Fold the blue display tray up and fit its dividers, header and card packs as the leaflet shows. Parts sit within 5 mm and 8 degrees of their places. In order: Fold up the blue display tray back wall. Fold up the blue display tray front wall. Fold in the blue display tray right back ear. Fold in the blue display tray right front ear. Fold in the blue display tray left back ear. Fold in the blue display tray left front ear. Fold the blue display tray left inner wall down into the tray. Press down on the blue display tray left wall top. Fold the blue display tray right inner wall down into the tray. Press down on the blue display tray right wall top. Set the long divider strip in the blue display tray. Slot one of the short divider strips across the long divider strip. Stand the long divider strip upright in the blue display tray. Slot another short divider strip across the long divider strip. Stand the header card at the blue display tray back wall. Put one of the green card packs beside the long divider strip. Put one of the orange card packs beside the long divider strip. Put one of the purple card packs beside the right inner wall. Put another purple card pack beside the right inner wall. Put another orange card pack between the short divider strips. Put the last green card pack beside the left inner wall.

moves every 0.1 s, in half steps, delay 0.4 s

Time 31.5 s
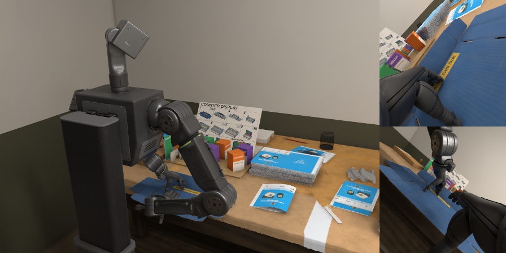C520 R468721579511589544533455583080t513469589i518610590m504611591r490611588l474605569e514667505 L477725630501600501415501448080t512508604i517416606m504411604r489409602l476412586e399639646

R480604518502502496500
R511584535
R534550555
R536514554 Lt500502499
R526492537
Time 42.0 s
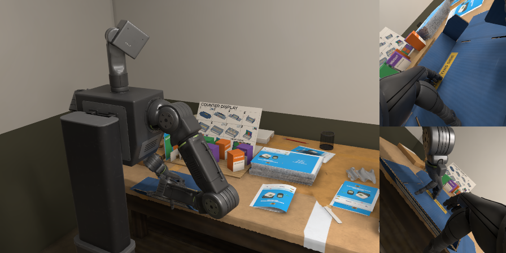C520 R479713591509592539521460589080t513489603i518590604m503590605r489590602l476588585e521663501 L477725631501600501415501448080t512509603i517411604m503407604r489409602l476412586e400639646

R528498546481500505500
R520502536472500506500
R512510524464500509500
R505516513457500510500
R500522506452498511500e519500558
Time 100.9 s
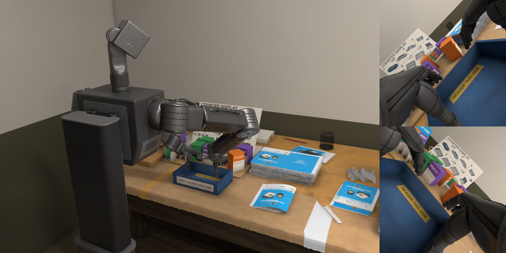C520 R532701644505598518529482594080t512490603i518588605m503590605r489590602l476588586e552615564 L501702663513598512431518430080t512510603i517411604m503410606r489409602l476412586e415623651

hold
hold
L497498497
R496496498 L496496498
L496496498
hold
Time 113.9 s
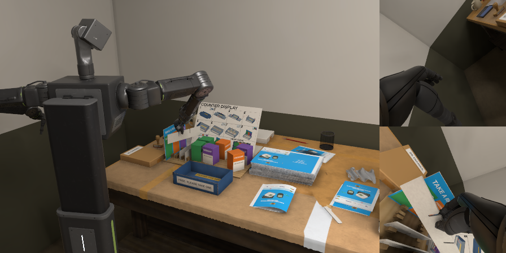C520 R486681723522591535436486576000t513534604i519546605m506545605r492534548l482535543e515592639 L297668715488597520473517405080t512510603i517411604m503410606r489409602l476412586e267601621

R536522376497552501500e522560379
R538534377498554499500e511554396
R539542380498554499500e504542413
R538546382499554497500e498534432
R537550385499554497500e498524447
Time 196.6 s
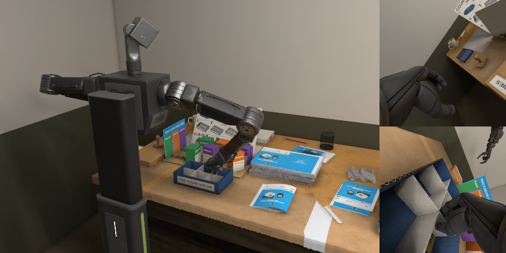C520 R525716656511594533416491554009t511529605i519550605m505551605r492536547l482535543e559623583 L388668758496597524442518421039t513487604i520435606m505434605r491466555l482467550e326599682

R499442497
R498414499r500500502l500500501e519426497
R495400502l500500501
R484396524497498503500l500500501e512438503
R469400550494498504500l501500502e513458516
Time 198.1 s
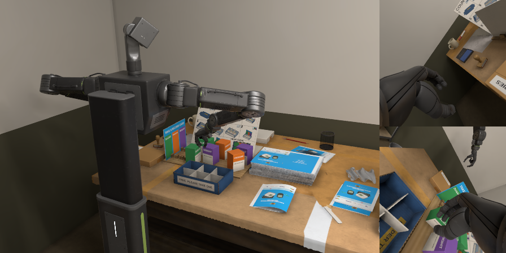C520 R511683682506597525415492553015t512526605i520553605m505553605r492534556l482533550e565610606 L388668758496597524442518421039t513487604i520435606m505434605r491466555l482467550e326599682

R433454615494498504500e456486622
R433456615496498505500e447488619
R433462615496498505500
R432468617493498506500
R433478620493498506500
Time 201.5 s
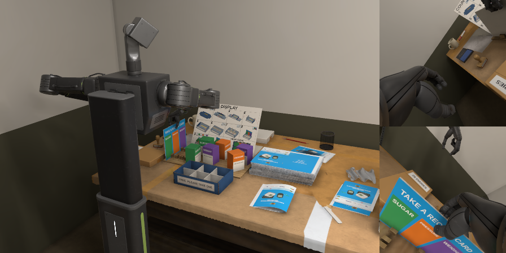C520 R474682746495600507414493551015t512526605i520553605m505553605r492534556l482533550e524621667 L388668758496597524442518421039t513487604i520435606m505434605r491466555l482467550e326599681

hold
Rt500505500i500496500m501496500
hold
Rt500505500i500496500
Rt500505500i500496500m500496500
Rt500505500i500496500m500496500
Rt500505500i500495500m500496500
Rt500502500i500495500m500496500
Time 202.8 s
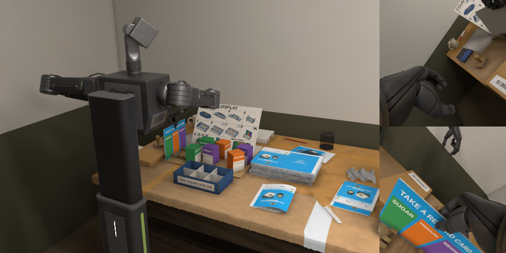C520 R474682746495600507414493551000t512532605i520545606m506546605r492534556l482533550e524621667 L388668758496597524442518421039t513487604i520435606m505434605r491466555l482467550e326599682

R502484496t501511496r500500498l501500498
R502462496r500500498
R502434496501498503500
R502412496503494503500r500500498l500500498
R504402491503498503500
R508406482501512503500e540442488
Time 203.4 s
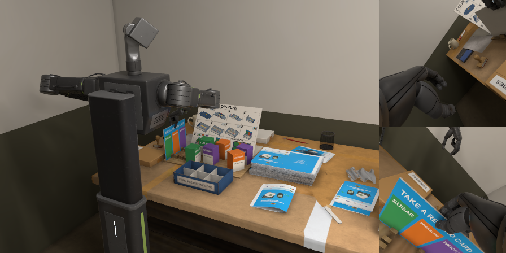C520 R474681746495600507414493551000t512535605i521546605m506546605r492534552l483533547e525620667 L388668758496597524442518421039t513487604i520435606m505434605r491466555l482467550e326599681

R516414472501528503500r499501498l500501498e551430480
R522422463501540503500e557420472
R525432461499546502500e555414466
R526440463500548500500
R527450466500548500500r500501499l500501499
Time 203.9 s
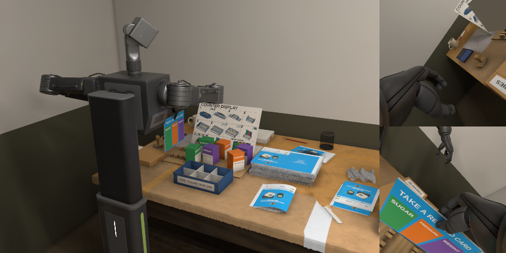C520 R475664745494599508415491553000t512535605i521545605m506546605r492534550l482533545e532610665 L388668758496597524442518421039t513487604i520435606m505434605r491466555l482467550e326599682

R529456467500548500500
R535462463501548503500
R541464454501550503500
R543468449501550503500
R542474446500548500500
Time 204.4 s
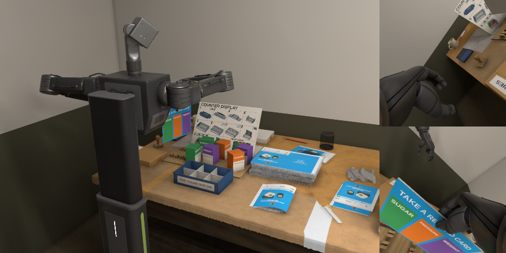C520 R480652739497599511436490576000t512535605i521545605m506546605r491535548l482535543e541594658 L388668758496597524442518421039t513487604i520435606m505434605r491466555l482467550e326599681

R534482455500540500500
R520488472500526500500
hold
hold
hold
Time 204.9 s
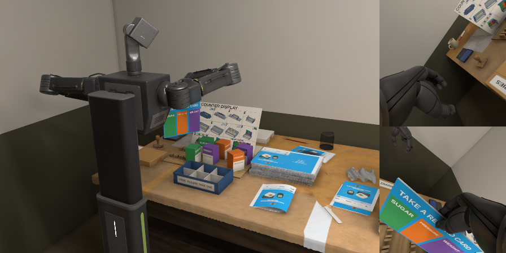C520 R488646730500599512464489593000t512535605i521545605m506546605r492535547l482535542e548588650 L388668758496597524442518421039t513487604i520435606m505434605r491466555l482467550e326599681

hold
hold
B495493500
B487482501
B478469501
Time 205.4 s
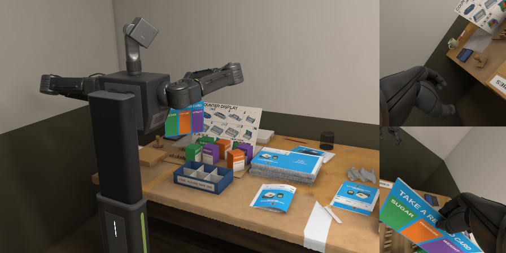C520 R489645728501599512472489595000t512535605i521545605m506546605r492535547l482535542e549588649 L388668758496597524442518421039t513487604i520435606m505434605r491466555l482467550e326599682

B471460502
B466453502
B465451502
B467453502
B471459502
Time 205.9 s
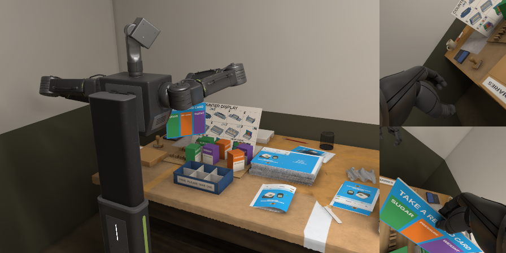C520 R494645716501599511472489595000t512535605i521545605m506546605r492535547l482535542e555588636 L392668746496597524442517420039t513487604i520435606m505434605r491466555l482467550e331599668

B478468501
B486481500
hold
hold
hold
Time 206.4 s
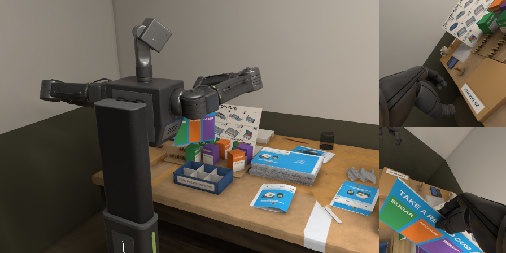C520 R504645692501599512471489595000t512535605i521545605m506546605r492535547l482535542e563588616 L402667721496597524442518420039t513487604i520435606m505434605r491466555l482467550e340599647

hold
hold
hold
hold
hold
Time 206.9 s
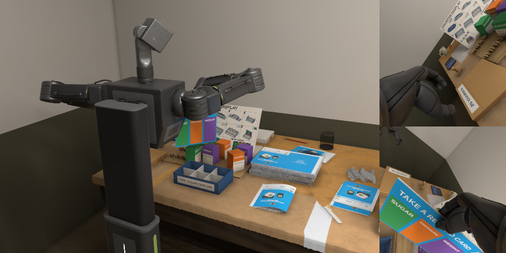C520 R505645690501599511471490595000t512535605i521545605m506546605r492535547l482535542e565588611 L403668719496597524443517420039t513487604i520435606m505434605r491466555l482467550e342599641

Rt502511496r500501499
hold
hold
hold
hold
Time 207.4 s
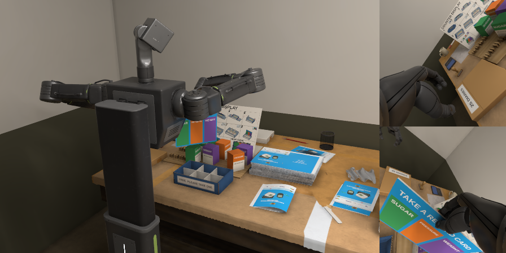C520 R505645689501599512471489595000t513535605i521545605m506546605r492535547l482535542e565588611 L403668719496597524442518420039t513487604i520435606m505434605r491466555l482467550e342599641

R505492493500514500500
R509486489500526500500
R512484481498538499500
R517488475498544499500
R519496469498546499500
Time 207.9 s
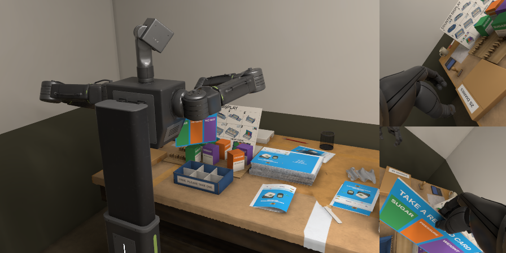C520 R506645689501599512472489596000t513534605i521545605m506546605r492536547l482535542e566588611 L403667718496597524442518420039t513487604i520435606m505434605r491466555l482467550e342599641

R523504466498546499500
R526518463498546499500e499504502
R527530461498546499500e498506504
R530546458498546499500e492498508
R534560455498546499500e489492511
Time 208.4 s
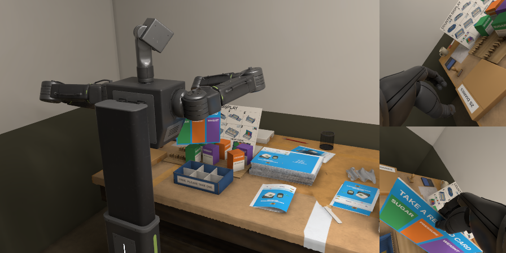C520 R508643685504599510497490599000t513534605i521545605m506546605r492536547l482535542e566587610 L403668718496597524442518420039t513487604i520435606m505434605r491466555l482467550e342599641

R538572455498546499500e486482514
R542580457498546499500e478486521
R539580462496546498500e476490527
R533572468498542499500e475498529
R523548477498530499500e480500522
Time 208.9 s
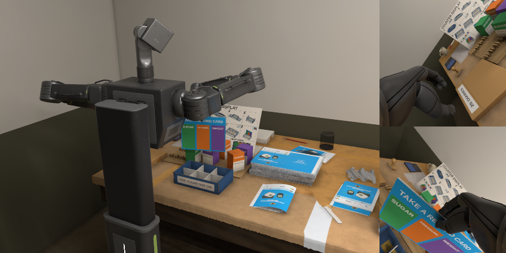C520 R515653677507600507532491594000t513534605i521545605m506546605r492536547l482535542e565587611 L403668719496597524442518420039t513487604i520435606m505434605r491466555l482467550e342599641

hold
R505508493499508497500
hold
hold
R501498498500500500500
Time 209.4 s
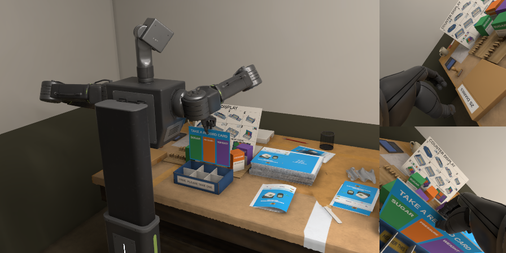C520 R521665672508600504554492584000t513534605i521545605m506546605r492536547l482535542e561586615 L403668719496597524442518420039t513487604i520435606m505434605r491466555l482467550e342599641

hold
hold
R499502497e497496503
R499506497499498502500e491492507
R497512497e487490510
R498514499e486490512
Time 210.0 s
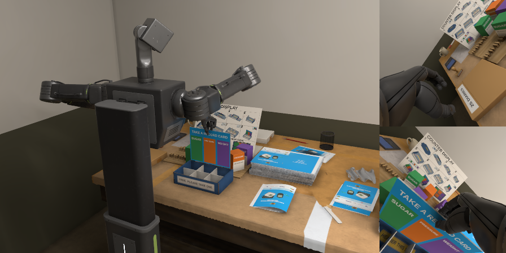C520 R521666672509600503555492583000t513534605i521545605m506546605r492536547l482535542e561586616 L403668719496597524442518420039t513487604i520435606m505434605r491466555l482467550e342599641

R502514501e490496509
R507508505
R510504508
R509500510
R508500508
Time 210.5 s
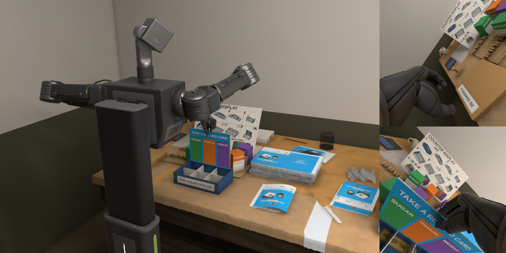C520 R521667672508600503555493583000t513534605i521545605m506546605r492536547l482535542e559584617 L403668718496597524442518420039t513487604i520435606m505434605r491466555l482467550e342599641

R503502503
R500508500
R499512497
R502510496
R502506496
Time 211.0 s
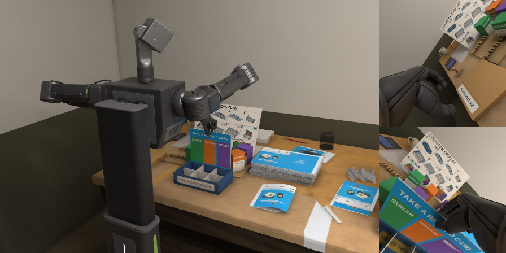C520 R522668674508600503555493583000t513534605i521545605m506546605r492536547l482535542e559584617 L403668718496597524442518420039t513487604i520435606m505434605r491466555l482467550e342600641

hold
hold
hold
R500512496
R500528496501500498500
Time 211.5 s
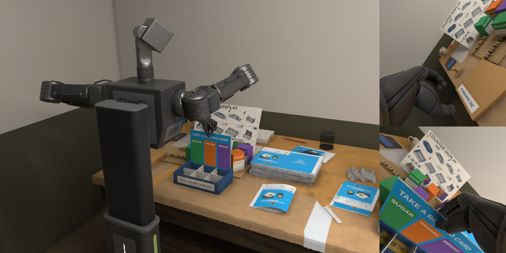C520 R522670674508600503555493583000t513534605i521545605m506546605r492536547l482535542e558586618 L403668719496597524442518420039t513487604i520435606m505434605r491466555l482467550e342600641

R500540496
R500544494e493528512
R500540494503500499500e494526510
R500538494e491524511
R500532496
R500530496
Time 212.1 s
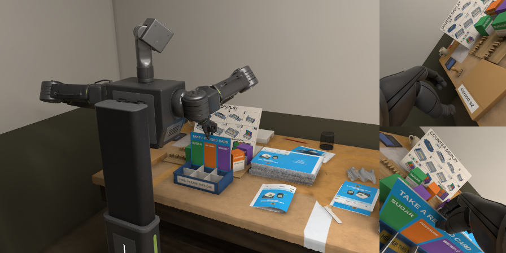C520 R522675674509600503555493583000t513534605i521545605m506546605r492536547l482535542e558590619 L403668718496597524442518420039t513487604i520435606m505434605r491466555l482467550e342600641

hold
R501510498
hold
hold
hold
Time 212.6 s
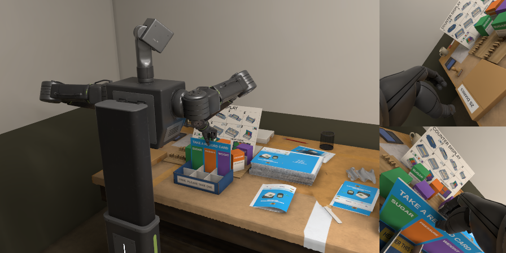C520 R522682673509599504554492583000t513534605i521545605m506546605r492536547l482535542e557594621 L403668718496597524442518420039t513487604i520435606m505434605r491466555l482467550e342600641

Rt502508497i498495498m499495497
Rt501503499i499498499m500498499
Rt500499500i500501500m500501500
Rt500499500i501502500m500502500
Rt500499500i501502500m500502500
Rt500498500i500503500m500503500
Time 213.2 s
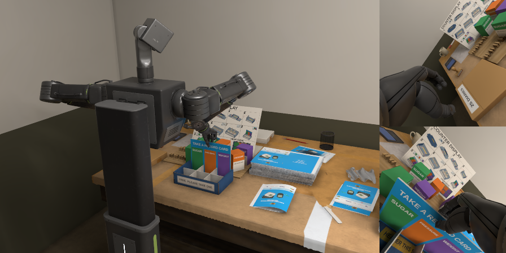C520 R522683673509599504555492583000t513534605i520545605m506546605r492536547l482535542e557595621 L403668718496597524442518420039t513487604i520435606m505434605r491466555l482467550e342600641

Rt500494500i500505500m500505500r500499501l500499501
Rt500489500i500510500m500510500l500499503
Rt500485500i500514500m500514500r500500504l501498504
Rt500483499i499517500m500517500r500499503l500499505
Rt500482499i499518500m500518500r500499506l500499502
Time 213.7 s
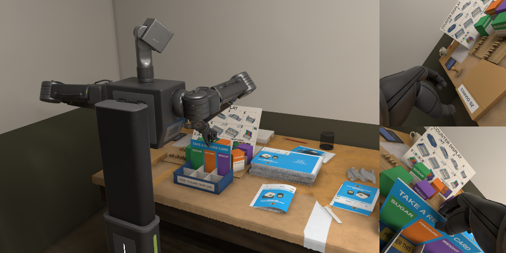C520 R522683673509599504554492583005t513531605i521549605m506549605r492536547l482535542e557595621 L403668719496597524442518420039t513487604i520435606m505434605r491466555l482467550e342600641

Rt500481500i499518500m500518500l500500501
Rt500481500i500518500m499518500r500499504l500500501
Rt500484499i500514499m499515500r500500502
Ri500507499m500508500l500500501
Ri500502499m500503500l501500502
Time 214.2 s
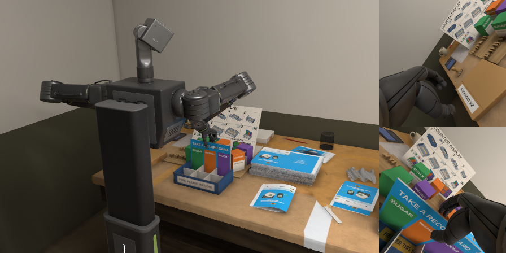C520 R522683673509599504555492583050t512509604i520571605m506572605r492534552l482533547e557595621 L403668719496597524442518420039t513487604i520435606m505434605r491466555l482467550e342600641

hold
hold
R500494496i500503499
R500470496
R502440496
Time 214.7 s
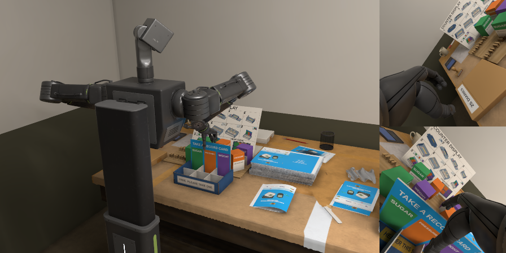C520 R522683673509599504555492583080t512490604i520586605m505589605r492534555l482533549e557595621 L403668719496597524442518420039t513487604i520435606m505434605r491466555l482467550e342600641

R502414496e507438483
R498404504499498502500
R485416535495496507500
R472442573492494514500
R462478608491494518500e467516534
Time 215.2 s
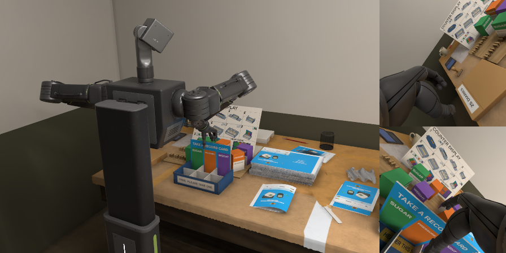C520 R522678673509599504555492583080t512490603i520587605m505589605r492534555l482533550e558590619 L403668719496597524442518420039t513487604i520435606m505434605r491466555l482467550e342600641

R458510623491494518500e456556549
R457540625493494517500e441572558
R457560619494496515500e430586560
R453580604496496514500e419588555
R447594591496496514500e415610547
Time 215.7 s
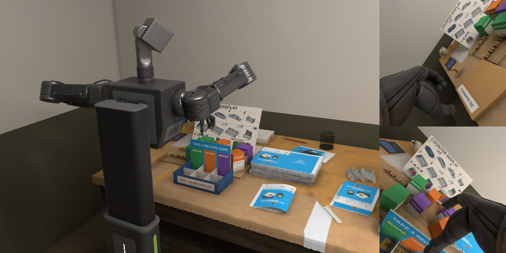C520 R517665685503600500553499585080t512490603i520587605m505589605r492534555l482533550e554586622 L403668718496597524442518420039t513487604i520435606m505434605r491466555l482467550e342599641

R444608572496494514500e414630536
R447612554496494514500e418640520
R464588530498496510500e439608507
R480554511
hold
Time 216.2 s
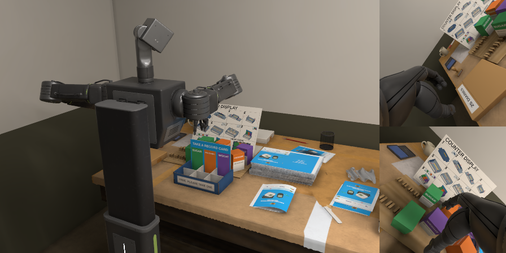C520 R508679707493600493549509586080t512490603i520587605m505589605r492534555l482533550e539605633 L403668719496597524442518420039t513487604i520435606m505434605r491466555l482467550e342600641

hold
hold
R501500498
hold
hold
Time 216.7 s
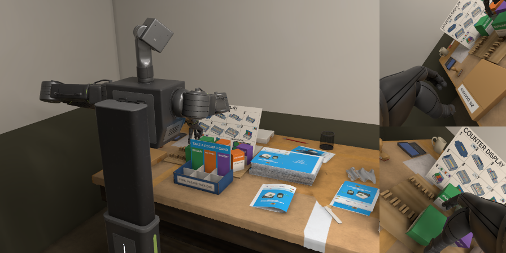C520 R501692713487599491547514587080t512490603i520587605m505589605r492534555l482533550e531618633 L403668719496597524442518420039t513487604i520435606m505434605r491466555l482467550e342599641

hold
R499516497
R499534497500502500500e481538494
R499546497e475552492
R500546496e476554490
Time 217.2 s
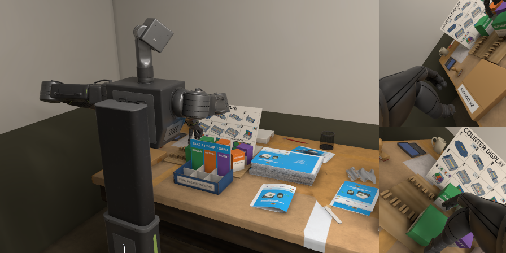C520 R501692713487599492547513587080t512490603i520587605m505589605r492534555l482533550e531618633 L403668719496597524442518420039t513487604i520435606m505434605r491466555l482467550e342599641

R502542496e475550487
R502538496e474546489
R502528496500500500500
hold
hold
